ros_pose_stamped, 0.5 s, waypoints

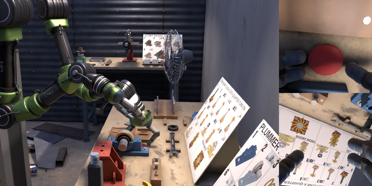R 516 -272 992, 68 22 -70, -49 85 -21, 60, tips 0 -39 146, 12 39 147, -12 38 147. L 521 -116 807, 0 0 -100, 100 0 0, 48, tips 0 33 129, 12 -32 130, -12 -32 131. Base. Camera 590 -1284 1350, -6 96 -27, 100 6 0
right_pose: {position: {x: 0.5160, y: -0.2717, z: 0.9918}, orientation: {x: -0.275, y: 0.881, z: 0.004, w: 0.385}}
right_gripper: {position: 0.0604}
right_thumb: {thumb_x: 0.0000, thumb_y: -0.0391, thumb_z: 0.1458}
right_index: {index_x: 0.0115, index_y: 0.0386, index_z: 0.1466}
right_middle: {middle_x: -0.0115, middle_y: 0.0382, middle_z: 0.1467}
left_pose: {position: {x: 0.5211, y: -0.1162, z: 0.8071}, orientation: {x: -0.706, y: -0.708, z: 0.001, w: 0.002}}
left_gripper: {position: 0.0479}
left_thumb: {thumb_x: 0.0000, thumb_y: 0.0332, thumb_z: 0.1295}
left_index: {index_x: 0.0115, index_y: -0.0317, index_z: 0.1305}
left_middle: {middle_x: -0.0115, middle_y: -0.0320, middle_z: 0.1308}
base: {forward: 0.0000, left: 0.0000, turn_left: 0.000}

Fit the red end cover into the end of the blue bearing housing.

right_pose: {position: {x: 0.5159, y: -0.2716, z: 0.9916}, orientation: {x: -0.275, y: 0.881, z: 0.003, w: 0.385}}
right_gripper: {position: 0.0608}
right_thumb: {thumb_x: 0.0000, thumb_y: -0.0399, thumb_z: 0.1458}
right_index: {index_x: 0.0115, index_y: 0.0390, index_z: 0.1466}
right_middle: {middle_x: -0.0115, middle_y: 0.0382, middle_z: 0.1471}
left_pose: {position: {x: 0.5212, y: -0.1159, z: 0.7973}, orientation: {x: -0.706, y: -0.708, z: 0.000, w: -0.004}}
left_gripper: {position: 0.0426}
left_thumb: {thumb_x: 0.0000, thumb_y: 0.0287, thumb_z: 0.1299}
left_index: {index_x: 0.0115, index_y: -0.0277, index_z: 0.1304}
left_middle: {middle_x: -0.0115, middle_y: -0.0281, middle_z: 0.1307}
base: {forward: 0.0000, left: -0.0006, turn_left: 0.000}
